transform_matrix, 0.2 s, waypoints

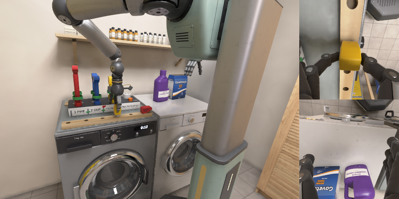R 325 -351 302, 0 0 -100, 0 100 0, 126, tips 0 -75 145, 23 74 147, 0 74 147, -23 74 147. L 429 211 94, 0 1 -100, -98 18 0, 27, tips 0 24 144, 23 -87 141, 0 -21 146, -23 -89 140. Base. Camera -321 548 409, 75 -58 -30, -59 -80 6
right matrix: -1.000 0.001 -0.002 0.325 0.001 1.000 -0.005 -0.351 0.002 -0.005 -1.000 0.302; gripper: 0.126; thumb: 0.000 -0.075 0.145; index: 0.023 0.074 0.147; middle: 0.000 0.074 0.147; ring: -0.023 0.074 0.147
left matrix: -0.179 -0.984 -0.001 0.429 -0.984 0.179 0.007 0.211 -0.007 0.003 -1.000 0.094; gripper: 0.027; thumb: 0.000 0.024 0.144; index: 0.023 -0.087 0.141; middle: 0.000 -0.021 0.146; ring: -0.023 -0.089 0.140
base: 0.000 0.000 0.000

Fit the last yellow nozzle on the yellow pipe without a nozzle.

left matrix: -0.188 -0.982 -0.001 0.430 -0.982 0.188 -0.001 0.211 0.001 0.001 -1.000 0.114; gripper: 0.012; thumb: 0.000 0.000 0.134; index: 0.023 -0.080 0.144; middle: 0.000 0.014 0.128; ring: -0.023 -0.084 0.143
